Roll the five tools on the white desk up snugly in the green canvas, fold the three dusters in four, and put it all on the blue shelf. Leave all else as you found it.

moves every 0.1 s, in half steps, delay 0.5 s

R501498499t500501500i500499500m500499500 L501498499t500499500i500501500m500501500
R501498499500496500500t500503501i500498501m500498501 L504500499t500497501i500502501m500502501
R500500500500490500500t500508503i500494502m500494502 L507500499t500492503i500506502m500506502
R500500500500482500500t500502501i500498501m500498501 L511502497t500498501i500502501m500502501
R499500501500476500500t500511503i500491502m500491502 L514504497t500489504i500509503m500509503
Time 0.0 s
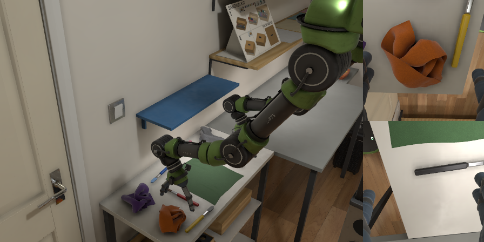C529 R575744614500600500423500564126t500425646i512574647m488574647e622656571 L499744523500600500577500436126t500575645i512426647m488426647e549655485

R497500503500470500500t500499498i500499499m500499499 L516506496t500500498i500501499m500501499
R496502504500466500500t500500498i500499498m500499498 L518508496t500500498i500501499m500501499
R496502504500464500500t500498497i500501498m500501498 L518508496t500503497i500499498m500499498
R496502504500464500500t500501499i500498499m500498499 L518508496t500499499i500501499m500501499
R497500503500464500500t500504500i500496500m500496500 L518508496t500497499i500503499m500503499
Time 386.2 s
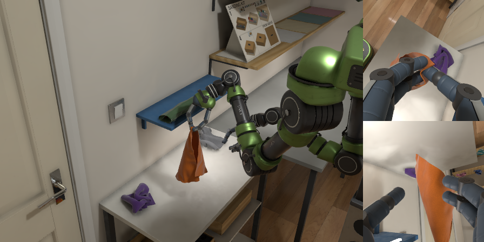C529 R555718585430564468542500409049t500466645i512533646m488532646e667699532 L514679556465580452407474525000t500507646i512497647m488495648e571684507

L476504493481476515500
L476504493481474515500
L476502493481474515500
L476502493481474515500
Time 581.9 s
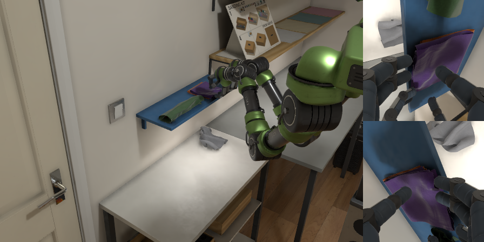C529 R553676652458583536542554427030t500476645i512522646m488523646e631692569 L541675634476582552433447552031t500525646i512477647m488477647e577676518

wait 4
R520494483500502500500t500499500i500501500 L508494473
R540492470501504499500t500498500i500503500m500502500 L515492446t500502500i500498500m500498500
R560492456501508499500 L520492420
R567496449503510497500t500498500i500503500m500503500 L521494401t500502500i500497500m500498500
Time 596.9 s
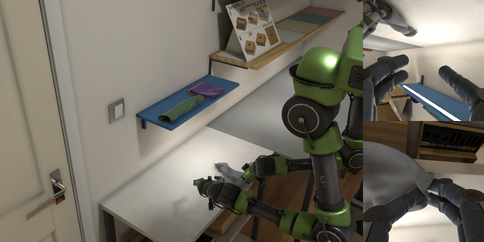C529 R564763565448584517464496407000t500495643i512508645m488508646e670699541 L531732538507544590400503507040t500529646i512472647m488472647e613693436

Rt500490503i500506502
R501500499t500493502
Rt500494500i500505500m500505500
Rt500494500i500506500m500506500
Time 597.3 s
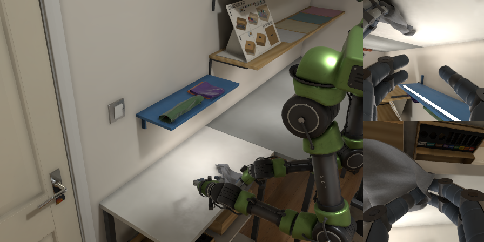C529 R561763562448584517464496407000t500494643i512508645m488508645e668699541 L531732538507544590400503507040t500529646i512472647m488472647e613693436

R503496500t500497500i500504500m500504500
R503494500t500493500i500507500m500507500
R501490501t500496500i500504500m500505500
R500484500t500494500i500506500m500507500
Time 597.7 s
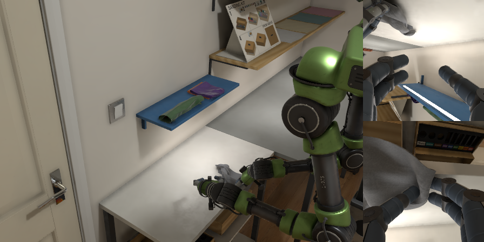C529 R561763562448584517464496407012t500485646i512514647m488513646e668699541 L531732538507544590400503507040t500529646i512472647m488472647e613693436

R501476499t500496500
R501480499
R501486499
hold
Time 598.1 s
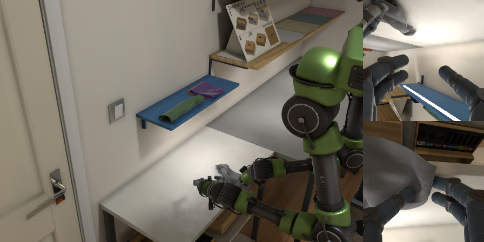C529 R561763562448584517464496407023t500479645i512520647m488519646e668699541 L531732538507544590400503507040t500529646i512472647m488472647e613693436

hold
hold
R507484499501496501500t500499500i500502500m500501500
R514470497506494503500t500496500i500504500m500503500
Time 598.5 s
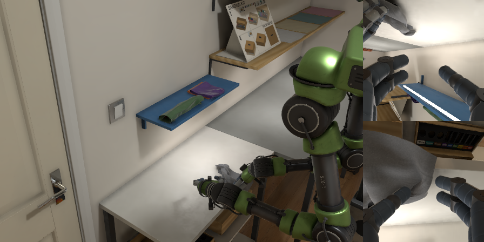C529 R561760562448584517464496407033t500474645i512524647m488525646e668699541 L531732538507544590400503507040t500529646i512472647m488472647e613693436

R524462499513488502500
R530462502517484500500t500496500i500504500m500504500
R535468508523480498500m500503500
R537474512524476496500t500497500i500504500m500504500
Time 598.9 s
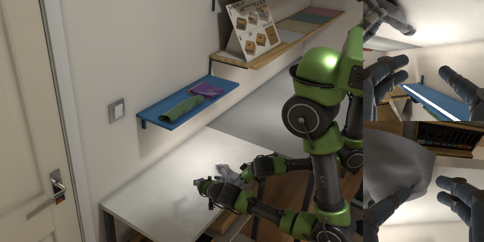C529 R561759562448584517464496407034t500474645i512525647m488525646e669699541 L531732538507544590400503507040t500529646i512472647m488472647e613693436

R539484518527472493500
R541490522527472493500t500497500i500504500m500504500
R539494523528472495500
R541496522528472495500t500496500i500503500m500504500
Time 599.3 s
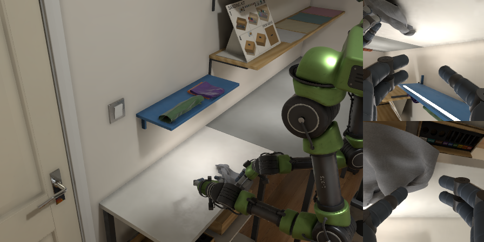C529 R565754562447582519471503404042t500469645i512529647m488529646e675698542 L531732538507544590400503507040t500529646i512472647m488472647e613693436

R542496523530472493500t500497500
R542496523530472493500t500496500i500503500m500503500
R541498525530472493500
R539500526528472492500t500497500i500504500m500503500
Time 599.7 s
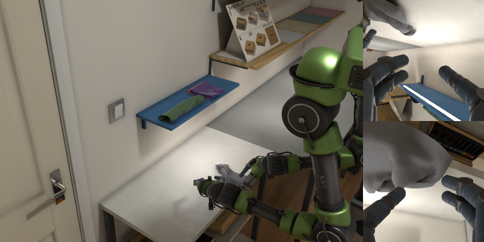C529 R571752565446581523486518403049t500467645i512533647m488533646e683696543 L531732538507544590400503507040t500529646i512472647m488472647e613693436

R539506526530474491500m500503500
R539512526530476488500t500496500i500504500m500504500
R538518527531478486500t500497500
R538522530531480484500t500496500i500504500m500504500
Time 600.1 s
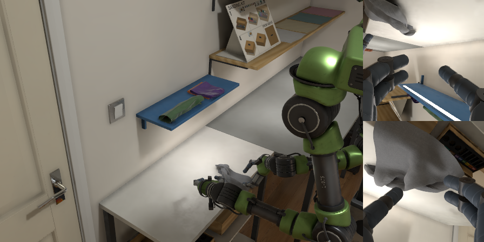C529 R577751569445579527501533406055t500463645i512535647m488536646e692693543 L531732538507544590400503507040t500529646i512472647m488472647e613693436

R538524530531482484500
R538526530531482484500t500497500i500504500m500504500
R535530530533482485500
R529534530531482484500t500496500i500504500m500504500
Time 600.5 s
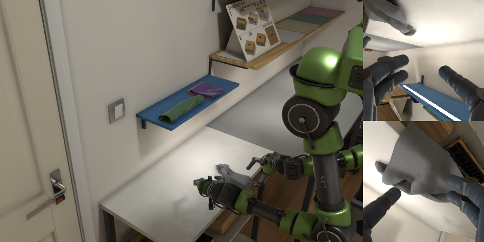C529 R583752574446578532516547413062t500460645i512539647m488539646e698690541 L531732538507544590400503507040t500529646i512472647m488472647e613693436

R524540530526486486500t500497500
R518544527520488489500t500497500
R510548524
R504546521m500501500
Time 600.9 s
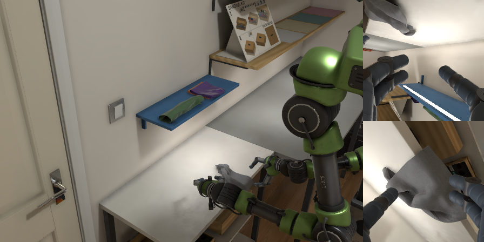C529 R589756579449576540529559425069t500457645i512543647m488543646e701689538 L531732538507544590400503507040t500529646i512472647m488472647e613693436

R501534516
hold
hold
R500502500
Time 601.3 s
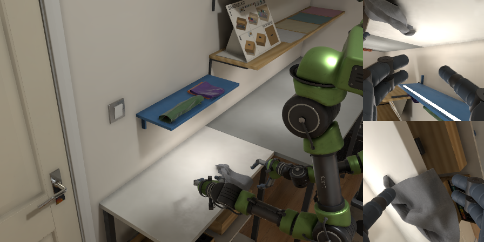C529 R592763583451574546538566435074t500453645i512545647m488545646e699689533 L531732538507544590400503507040t500529646i512472647m488472647e613693436

hold
hold
R497502503t500498500i500502500m500502500
R494506506t500496500i500505500m500504500
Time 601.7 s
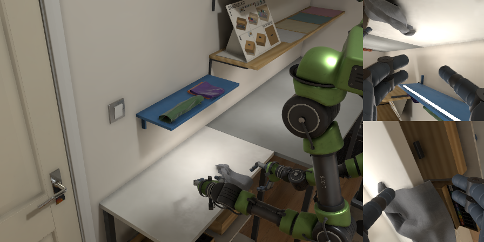C529 R592767585451574546538566436075t500453645i512545647m488546646e696690531 L531732538507544590400503507040t500529646i512472647m488472647e613693436

R490510510t500496500m500505500
R489514511t500497500
R486518514t500496500i500504500m500505500
R484518515t500496500i500504500
R477514519t500496500i500504500
R473512521m500502500
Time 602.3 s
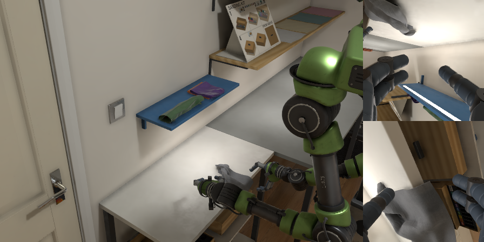C529 R591768586451574546538566436080t500451645i512548647m488548646e695691530 L531732538507544590400503507040t500529646i512472647m488472647e613693436

R466506528
R461502529
R463500528
R471498522
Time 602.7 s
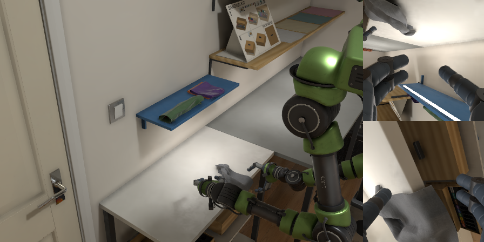C529 R589770588451574546538566436088t500447646i512552647m488553647e691693530 L531732538507544590400503507040t500529646i512472647m488472647e613693436

R483500514
Rt500503500i500497500m500497500
R499494501i500499500
R501488496i500498500m500497500
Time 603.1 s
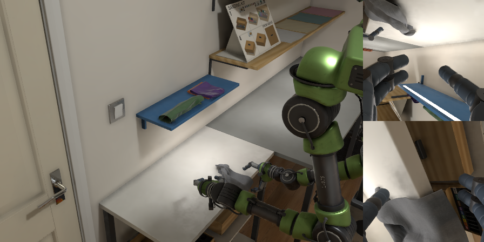C529 R584771592451574546538566436091t500445646i512554647m488554647e685695530 L531732538507544590400503507040t500529646i512472647m488472647e613693436

R507484490t500505500i500496500m500495500
R513484485t500505500i500492500m500495500
R517484483t500505500i500496500m500495500
R517482483t500508500i500493500m500492500
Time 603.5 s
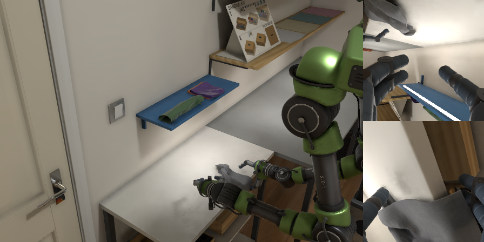C529 R581772595451574546538566436089t500446646i512553647m488553647e682696530 L531732538507544590400503507040t500529646i512472647m488472647e613693436

R516482482t500505500m500495500
R516482482t500508500i500492500m500492500
R514482483t500506500i500493500
R513484485t500504500i500498500m500497500
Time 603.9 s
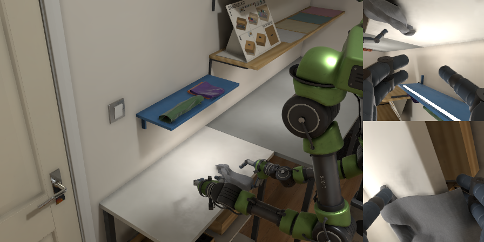C529 R582770593451574546538566436079t500451645i512548647m488548647e685695530 L531732538507544590400503507040t500529646i512472647m488472647e613693436

R510486487t500503500i500497500m500497500
R507488490t500505500i500495500m500495500
hold
Rt500505500i500495500m500495500
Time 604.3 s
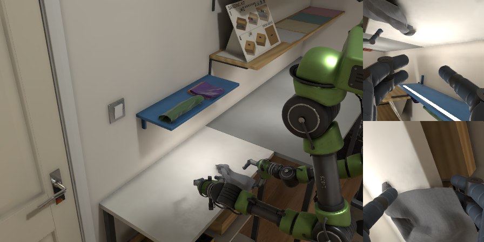C529 R584767591451574546538566436066t500458646i512541647m488541647e689693530 L531732538507544590400503507040t500529646i512472647m488472647e613693436

Rt500505500i500495500m500495500
Rt500502500i500498500m500499500
Rt500506499i500495499m500495499
Rt500502500i500498500m500499500
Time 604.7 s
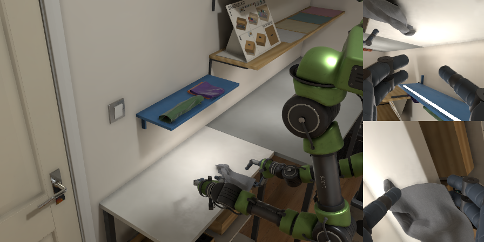C529 R586765589451574546538566436056t500463646i512537647m488537647e692692530 L531732538507544590400503507040t500529646i512472647m488472647e613693436

Rt500502500i500496500m500497500
R497498500500498500500t500502500i500498500
R496500501500494500500t500506499i500495499m500495500
R494500503500492500500t500501500i500499500m500499500
R493502504500490500500t500504499i500496499m500497499
R493502504500488500500t500500501i500498500m500497500
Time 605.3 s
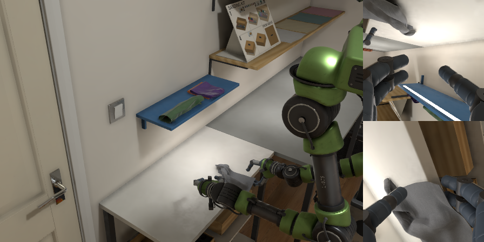C529 R586764588451574546538566436043t500470645i512530647m488531646e692692530 L531732538507544590400503507040t500529646i512472647m488472647e613693436

R494502503500490500500t500503500
R496502501500492500500t500506498i500495499m500495499
Rt500501500i500499500m500499500
Rt500498501
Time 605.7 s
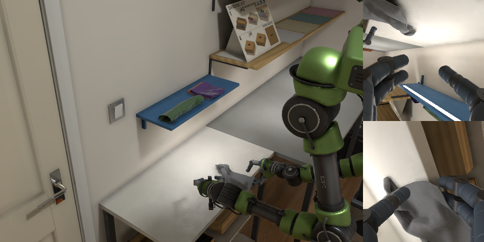C529 R585764589449574545541566437037t500473645i512527646m488528646e692692529 L531732538507544590400503507040t500529646i512472647m488472647e613693436

Rm500501501
Ri500501501
Rt500499500
hold
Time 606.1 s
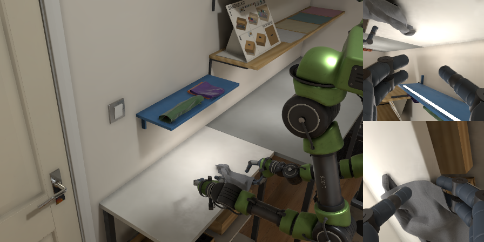C529 R584765589447574542544566439029t500478644i512523646m488524646e691692527 L531732538507544590400503507040t500529646i512472647m488472647e613693436

Rt500503500i500497500m500497500
R503500497t500504499i500497499
R504500496t500503500i500496500m500497500
R506500494t500505500i500495500m500495500
R504500493t500503499i500498499m500498499
R504502493t500503500i500497500m500497500
R504502493t500505500i500495500m500495500
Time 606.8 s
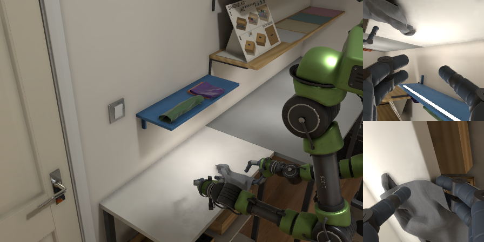C529 R584765589447574542544566439030t500476646i512523647m488523647e691692527 L531732538507544590400503507040t500529646i512472647m488472647e613693436

R506504494t500503501i500497501m500496501
R506504492t500504500i500496500m500495500
Rt500505500i500495500m500495500
R504502493t500505500i500495500m500494500
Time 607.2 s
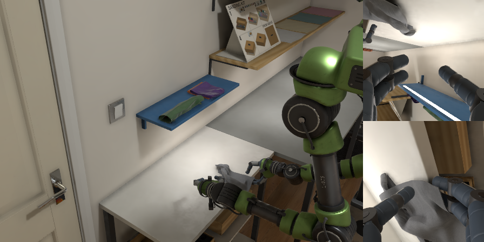C529 R585765588447574542544566439022t500480645i512520646m488520646e691692527 L531732538507544590400503507040t500529646i512472647m488472647e613693436

Rt500505500i500495500m500495500
R503500497t500505500i500495500m500495500
Rt500505500i500495500m500494500
R501500499t500505500i500495500m500495500
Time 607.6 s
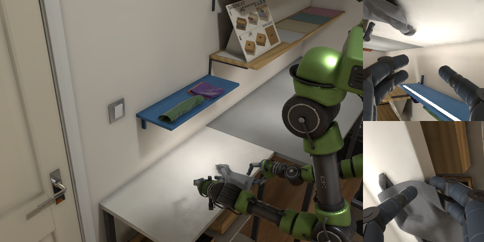C529 R586766587447574542544566439013t500485645i512515647m488515647e692692527 L531732538507544590400503507040t500529646i512472647m488472647e613693436

Rt500505500i500495500m500494500
Rt500505500i500495500m500494500
Rt500505500i500494500m500494500
Rt500506499i500494499m500494499
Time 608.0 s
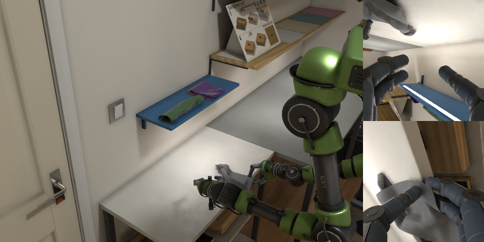C529 R586766587447574542544566439002t500491645i512510647m488509647e693692528 L531732538507544590400503507040t500529646i512472647m488472647e613693436

Rt500507497i500495498m500493497
Rt500512495i500491496m500489495
R500498500t500515493i500489495m500486494
R497488500500502500500t500515493i500489495m500487494
R493478498500506500500
R490470498500508500500
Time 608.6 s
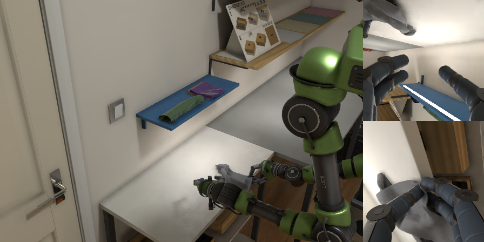C529 R586766587447574542544566439000t500494647i512505648m488505648e693692528 L531732538507544590400503507040t500529646i512472647m488472647e613693436

R487466498500508500500
R487464501500510500500
R486460500500512500500
R486458500500514500500
R484454498500514500500
R483454500499512501500
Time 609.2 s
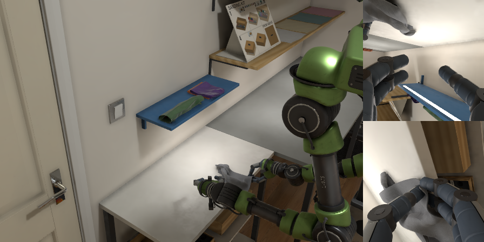C529 R585763587448574543542566438000t500495647i512504647m488505648e694691529 L531732538507544590400503507040t500529646i512472647m488472647e613693436

R482452498496510501500
R480450500494508503500
R480446500494506503500
R476434501493506504500
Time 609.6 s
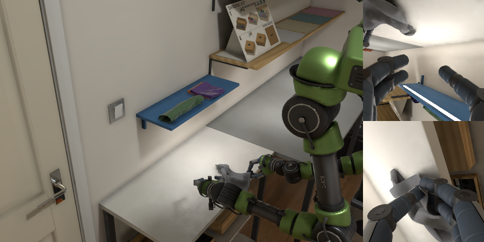C529 R583757587451574547538566435000t500495647i512504647m488505648e694692533 L531732538507544590400503507040t500529646i512472647m488472647e613693436

R469420502490508507500
R463408502487510507500
R460402502486510508500
R459400501486508508500
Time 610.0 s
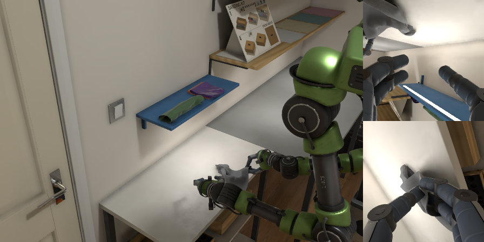C529 R580749587453574548534565432000t500495647i512504647m488505648e693692534 L531732538507544590400503507040t500529646i512472647m488472647e613693436

R460400502486508508500
R460400502487508507500
R460400505489510508500
R460400505490510507500
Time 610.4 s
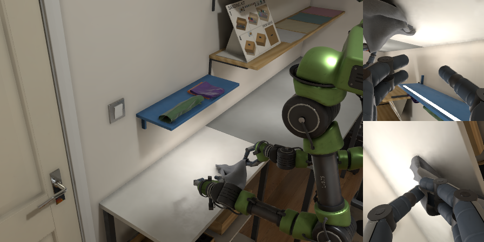C529 R575737587452575546529562427000t500495647i512504647m488505648e690693535 L531732538507544590400503507040t500529646i512472647m488472647e613693436

R460400505493510507500
R460400505494508506500
R460400505494508506500
R462400506494510506500
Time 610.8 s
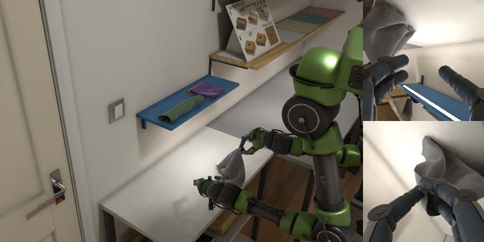C529 R569722588451576542523558422000t500495647i512504647m488505648e684696536 L531732538507544590400503507040t500529646i512472647m488472647e613693436

R460398508494510506500
R460400508494510506500
R459400509494510506500
R462404509494510506500
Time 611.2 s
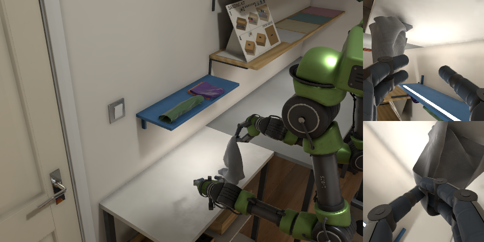C529 R563706589451576542517555418000t500495647i512504647m488505648e673698538 L531732538507544590400503507040t500529646i512472647m488472647e613693436

R462410509494510506500
R467420509494508506500
R472432508496506504500
R483454505497504503500
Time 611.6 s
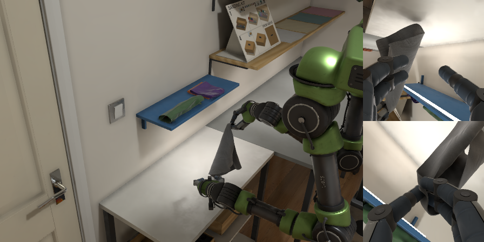C529 R556691590451576542511553416000t500495647i512504647m488505648e658700540 L531732538507544590400503507040t500529646i512472647m488472647e613693436

R491474503
hold
hold
hold
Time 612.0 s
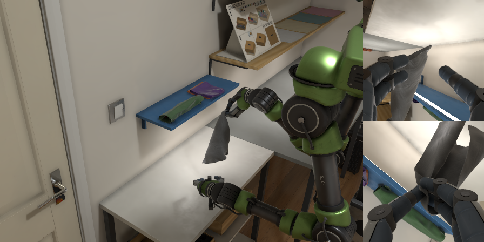C529 R550678591451576542505550414000t500495647i512504647m488505648e643699543 L531732538507544590400503507040t500529646i512472647m488472647e613693436

hold
hold
hold
hold
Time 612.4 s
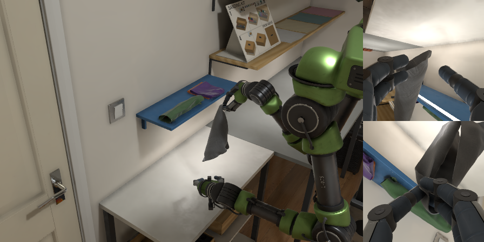C529 R548673592451576542504550413000t500495647i512504647m488505648e639698543 L531732538507544590400503507040t500529646i512472647m488472647e613693436

hold
hold
hold
hold
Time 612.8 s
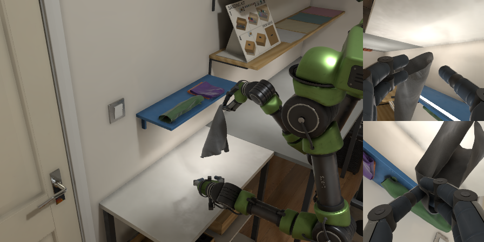C529 R548673592451576542503550413000t500495647i512504647m488505648e639698543 L531732538507544590400503507040t500529646i512472647m488472647e613693436

hold
hold
hold
hold
